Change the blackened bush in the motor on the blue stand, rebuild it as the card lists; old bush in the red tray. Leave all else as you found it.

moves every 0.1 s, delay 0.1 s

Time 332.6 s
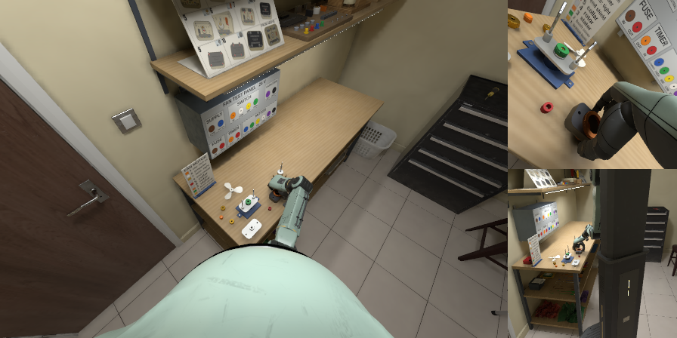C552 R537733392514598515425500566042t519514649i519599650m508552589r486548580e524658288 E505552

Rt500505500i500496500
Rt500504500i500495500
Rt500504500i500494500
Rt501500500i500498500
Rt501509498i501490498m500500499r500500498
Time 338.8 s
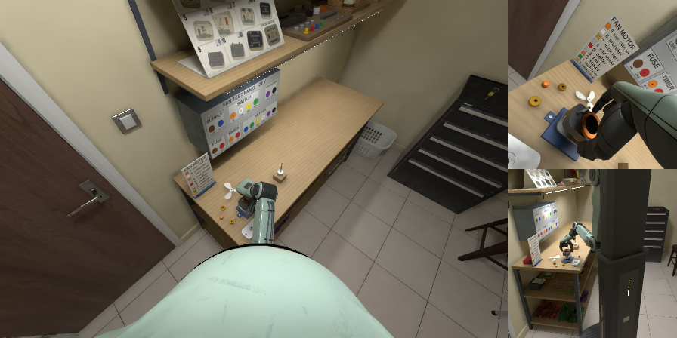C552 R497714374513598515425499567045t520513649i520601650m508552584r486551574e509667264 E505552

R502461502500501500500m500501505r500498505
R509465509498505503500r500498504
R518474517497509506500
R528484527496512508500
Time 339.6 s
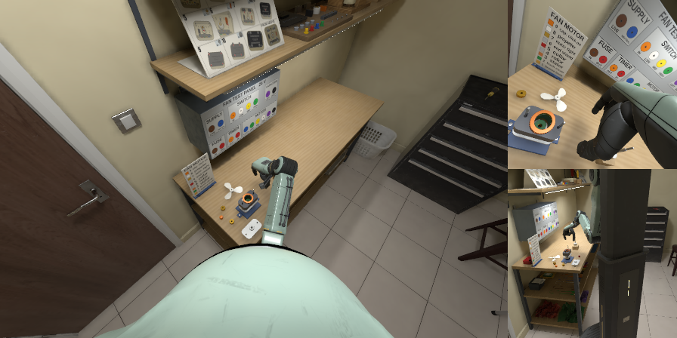C552 R517697393498600505447495584045t520512649i520599650m508553589r487548579e517660286 E505552

R539501537498512506500
R538501537498511506500
R537501536498510505500
R536501534498508504500
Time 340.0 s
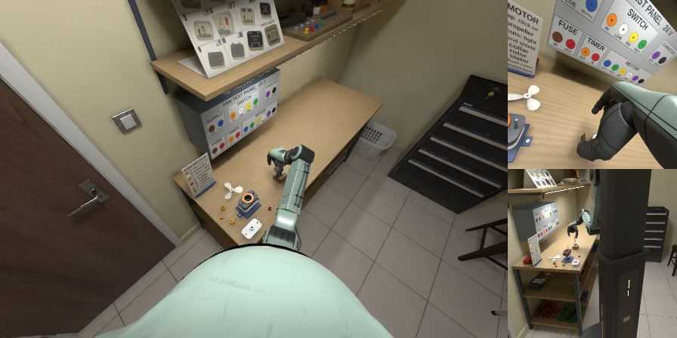C552 R533697410489599501462495592045t520512649i520599650m508553589r487548579e527650302 E505552

R532500531499507503500
R525499524500505502500
R517499516501503501500
R508499508501502500500
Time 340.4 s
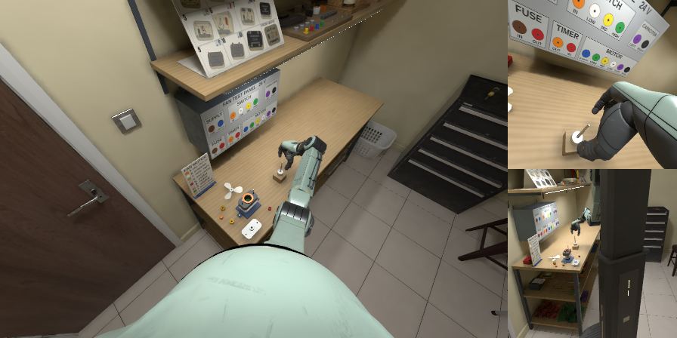C552 R544697420484599500469495595045t520513649i520599650m508553589r487548579e534639313 E505552

hold
R499500500
hold
R499501501t500502500
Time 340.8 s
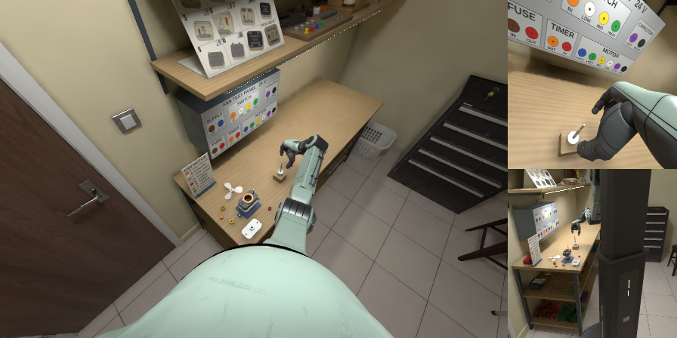C552 R545697421485599501470495595045t520513649i520599650m508553589r487548579e535639314 E505552

R496505502t500505500i500496500
R493511503t500509500i500493500
R494517502t500511500i500490500
R497520501t500511500i500489500
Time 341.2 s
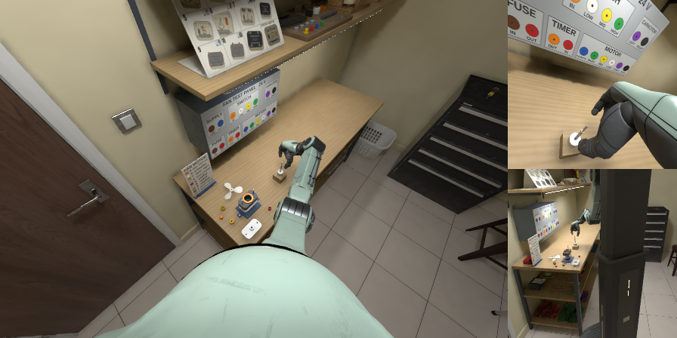C552 R543701422485599501470495595033t520521649i520592650m508553589r487548579e534638315 E505552

R500522500500501500500t500510500i501489500
R501521500t500509500i501489500
R500515500t500509500i501493500
R500509499t500508500i500493500
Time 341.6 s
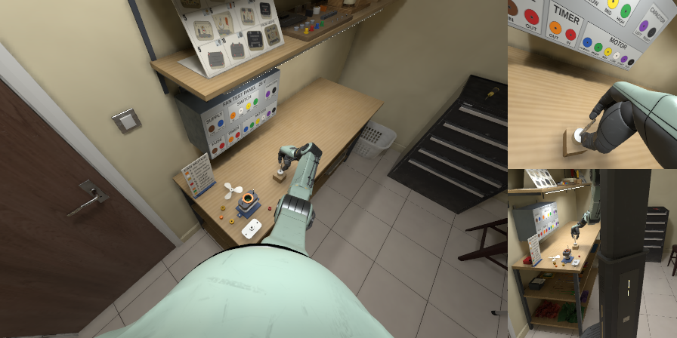C552 R542710422485599501471495595015t520532649i521579650m508553589r487548579e534636316 E505552

R500505499t500504500i500495500
Rt500499500i500498500
Rt500506498i501492498m500499499r500500499
Rt500502500i500499500m500500501r500500501
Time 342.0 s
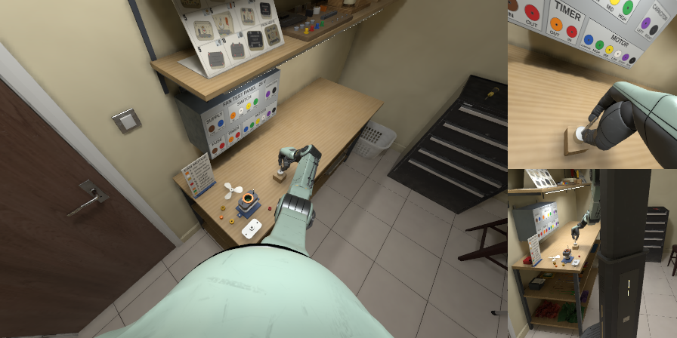C552 R543711422485599501471495595008t520537649i521574650m508553589r487548579e534636316 E505552

Rt499500500i500499500
Rt499501501i500498501r500500501
Rt500504500i501495500
Rt500505500i501494500
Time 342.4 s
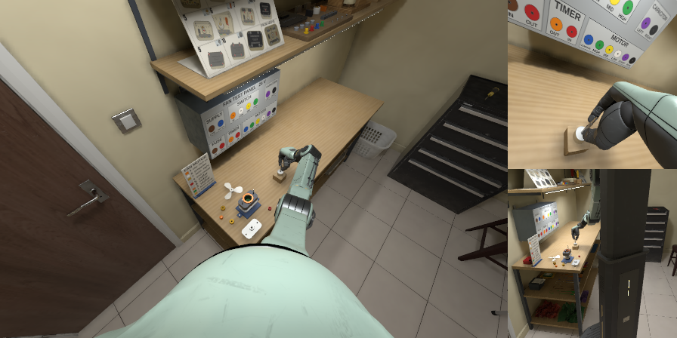C552 R543711422485599501471495595003t519540649i521570651m508553590r487548580e534636316 E505552

Rt500505500i501494500
Rt500504500i500494500
Rt500501500i500498500
Rt501506498i501493497m500500498r500500499
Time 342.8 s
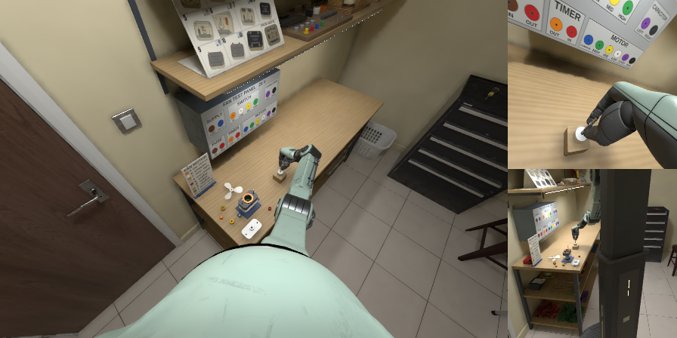C552 R543711422485599501471495595000t519543649i522567651m508553590r487548580e534636316 E505552

Rt501512495i502487494m500499496r500500496
Rt502519493i503486493
R500499500m500500496r500500496
R500489500t502518495i503483494m500500496r500500497
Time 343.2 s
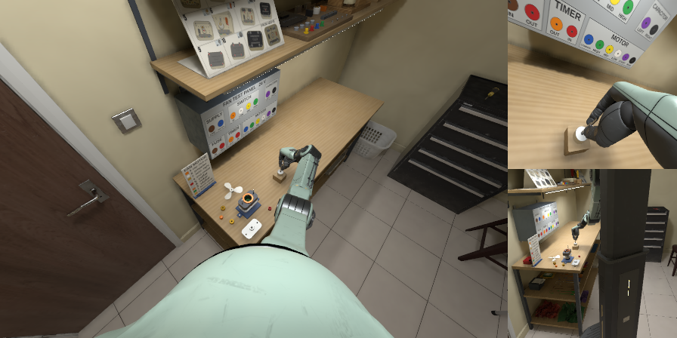C552 R542712422485599501471495595000t519544648i523565650m508552586r487548576e534636316 E505552

R500478500t503517495m500500496r500500497
R499466499500499500500t503516495i502481493m500500496r500501497
R496457497500497500500m500500496r500501497
R489457489500495500500
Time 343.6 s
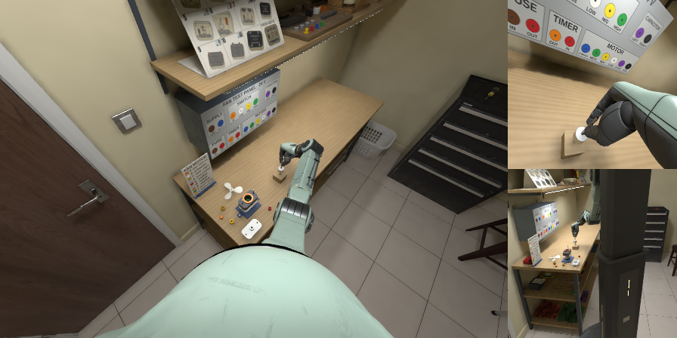C552 R542698421485599501469494595000t518545648i522565651m508552580r487549572e533639314 E505552

R481463481500492500500m500500497r500501497
R474468474499491500500
R470471470499490501500m500501497r500501497
R467476467499489501500
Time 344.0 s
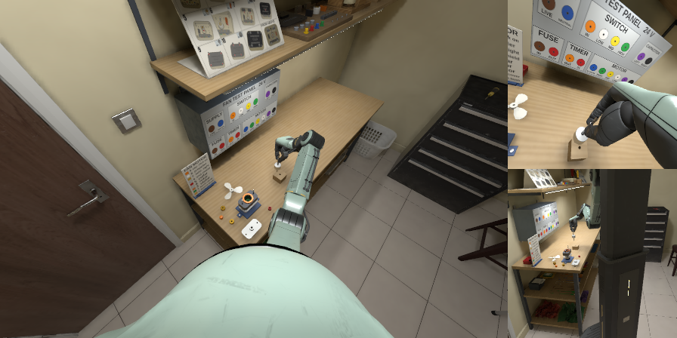C552 R532683410486599500457494590000t518545648i522565651m508553577r486550569e529647306 E505552

R466480465499489501500t504517495m500501499r500502499
R465484464499489501500
R464487464499489501500
R463491463499489501500
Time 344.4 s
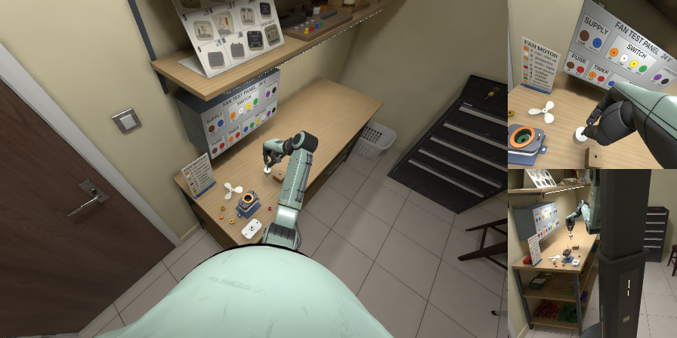C552 R517676395486599498444494582000t519544649i522565651m508554576r486552568e523654298 E505552

R463495462499488501500
R464503463499488501500
R465512465499488500500
R474523474499490500500
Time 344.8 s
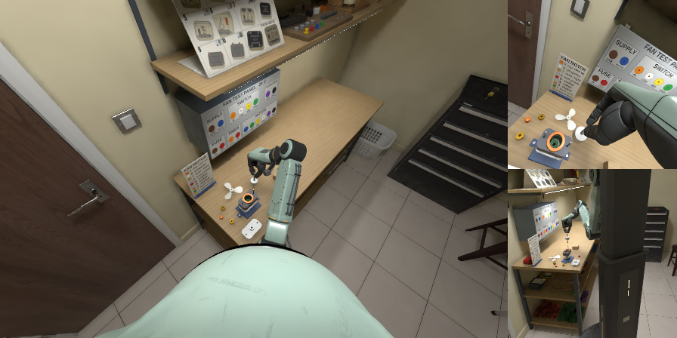C552 R502677378487599495430494572000t519544649i522565651m508554576r486552568e516660287 E505552

R485533486499493501500
R494535495499496501500
R499529499
R500520500
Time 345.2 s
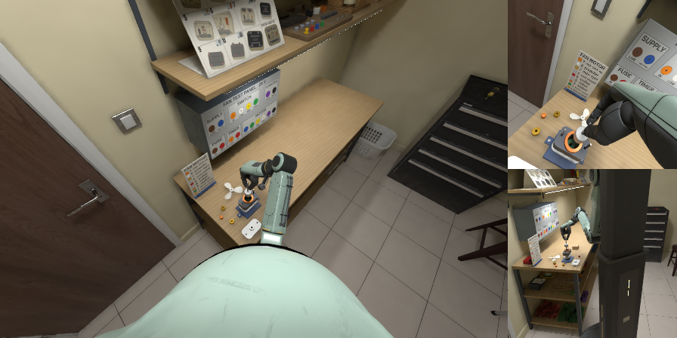C552 R498691374487599493426495567000t519544649i522565651m508554576r486552568e514663281 E505552

R500511499
R500505499
hold
hold
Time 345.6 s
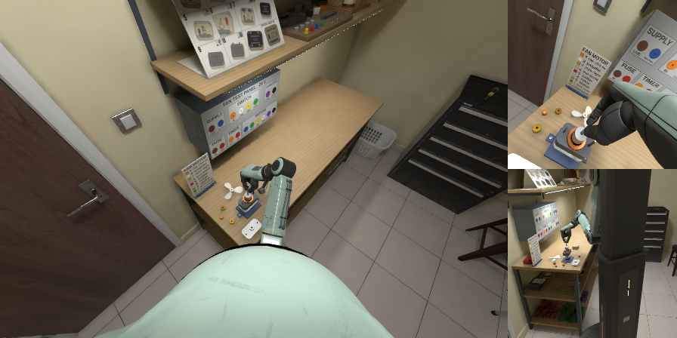C552 R498695374487599493426495567000t519544649i522565651m508554576r486552568e514663281 E505552

R500500500
R500501500
R500501500
R501501500
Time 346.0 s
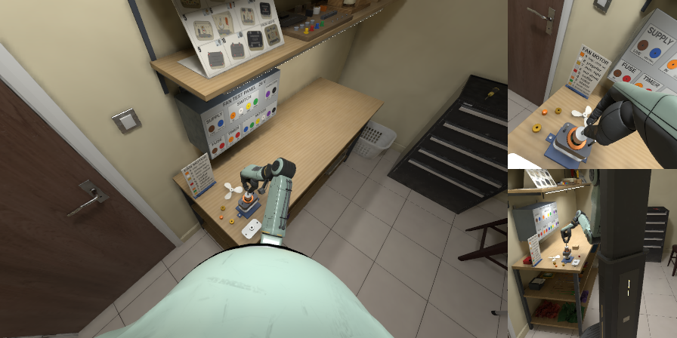C552 R498695374487599493426495567000t519544649i522565651m508554576r486552568e514663280 E505552

R501501500
R500501500
R500504500
R500507499
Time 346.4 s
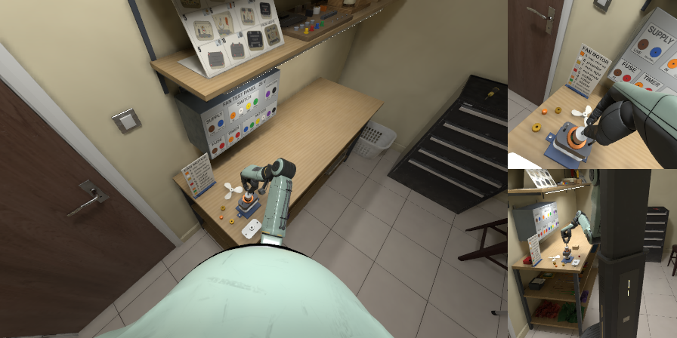C552 R498697374487599493426495567000t519544649i522565651m508554576r486552568e514663280 E505552

R500505499
hold
Rt505517494i503483493
hold
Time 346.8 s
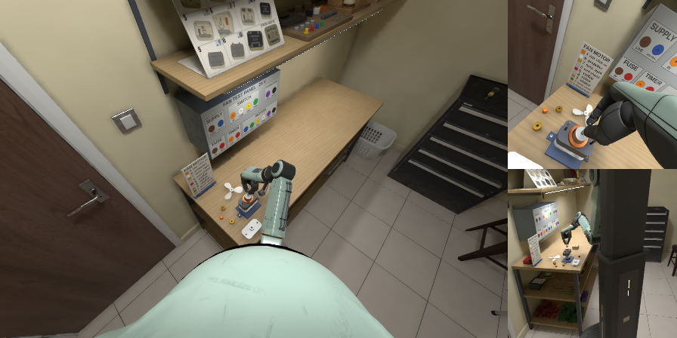C552 R498698374487599493426495567000t519544649i522565651m508554576r486552568e514663280 E505552

R500500500
R499503500499500499500
R498506501499500498500
R498510501499500498500
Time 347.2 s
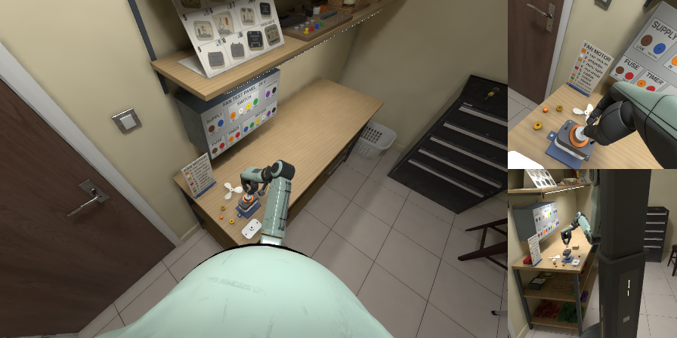C552 R498700374488599492426496567000t520545649i522566651m508554576r486552568e514663280 E505552

R498514500
R499512500
R500507500
hold
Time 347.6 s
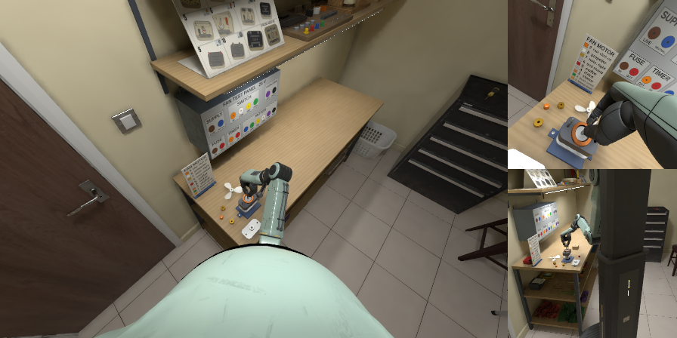C552 R497705374489599492426498567000t520545649i522566651m508554576r486552568e513663279 E505552

hold
R500500500t502513496i502486495
R500500500500499500500t501504499i501495499
Rt500499500i500501500
hold
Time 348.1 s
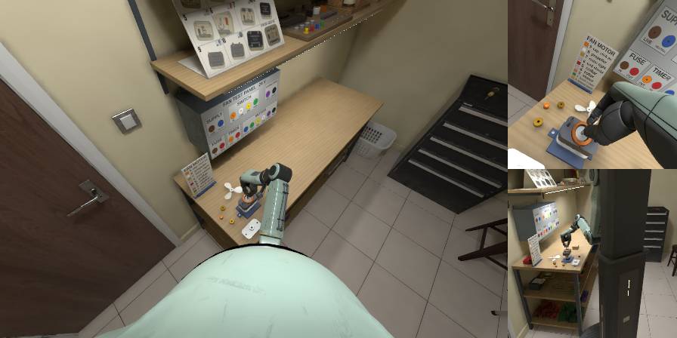C552 R497705375489599492425497566000t519544649i522567651m508554576r486552568e513663280 E505552

hold
Rt501499500i500501500
Rt501497500i500503500
R500499500t501493500i499508499m500499503r500498503
R500490500t500491500i499510499m500497505r500497507
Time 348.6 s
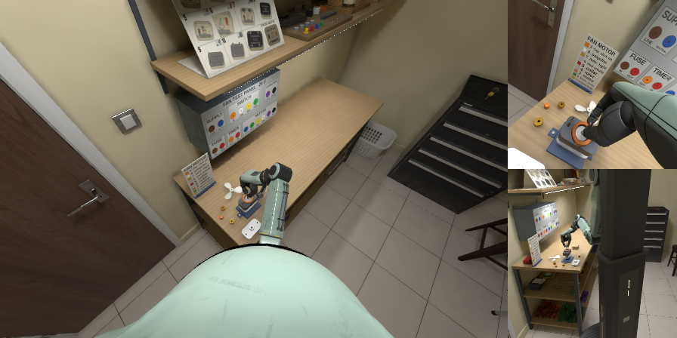C552 R497705374489599492425497566001t520541649i522569651m508554576r486552568e513663280 E505552

R500478500m500499508r500497508
R500469500t499497500m500500505r500499507
R502466500m500500503r500499505
R512475499499500500500m500500503r500500503
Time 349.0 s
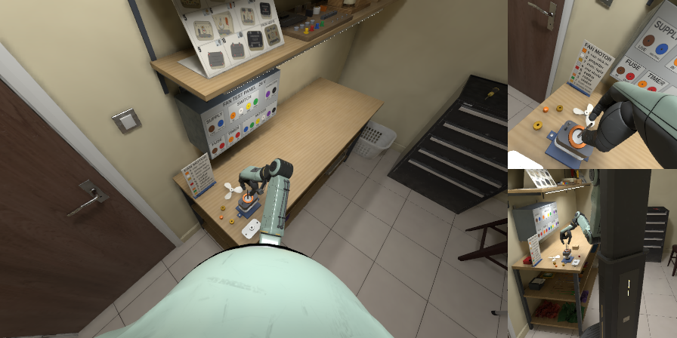C552 R497694374489599492425497566013t519533649i521579650m508552584r487549577e514662282 E505552

R524489498498500500500r500500502
R535506497m500500503
R543519496498500501500m499500503
R542529496
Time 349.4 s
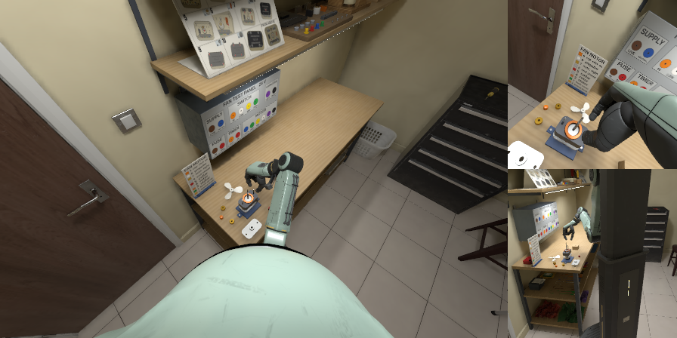C552 R509692373489599490425498566013t519533649i521579650m508552587r487549579e519661284 E505552

R536536497498501500500m500501502
R529542497
R523544498499500499500m500501501
R516545498
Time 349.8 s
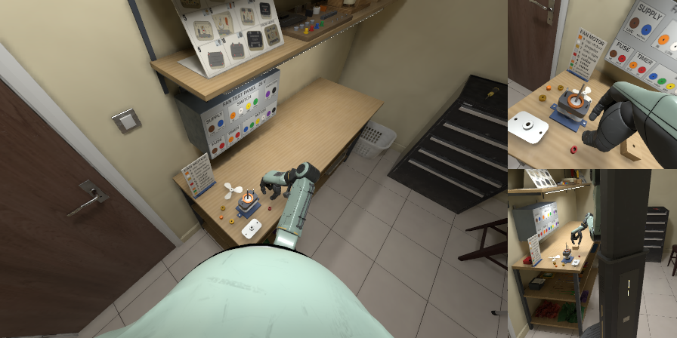C552 R524709372488598488426499567013t519533649i521579650m508552589r487549580e524660284 E505552

R511542499
R506533499500500499500
R502521500
R500510500
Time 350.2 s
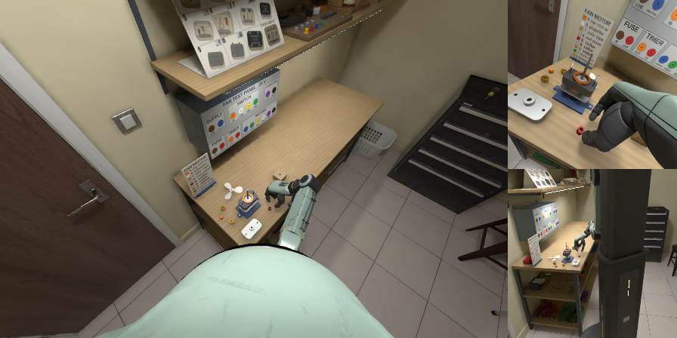C552 R529726372488598486425500567013t519533649i521579650m508553590r487549580e525659286 E505552

hold
hold
R495506499
R491512499
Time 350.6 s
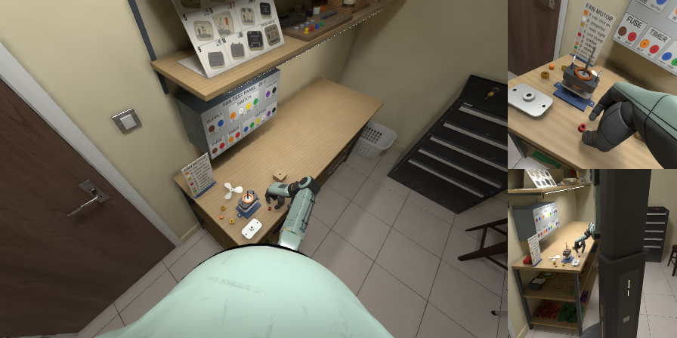C552 R529727372489598487426500567013t519533649i521579650m508553590r487549580e525660286 E505552

R493516499
R497517500
R500513500
R501508501
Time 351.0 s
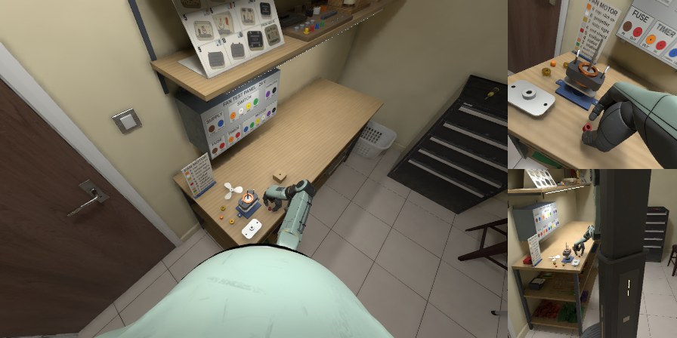C552 R526735371488598487425500567013t519533649i521579650m508553590r487549580e525659286 E505552

R500504500
hold
hold
hold
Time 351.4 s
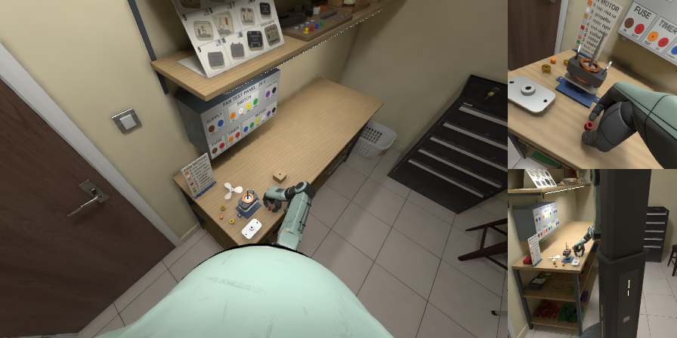C552 R526736371488598487425500567013t519533649i521579650m508553590r487549580e525659286 E505552

Rt500504500i500497500
Rt500506500i500496500
Rt500506500i500496500
Rt500505500i500496500
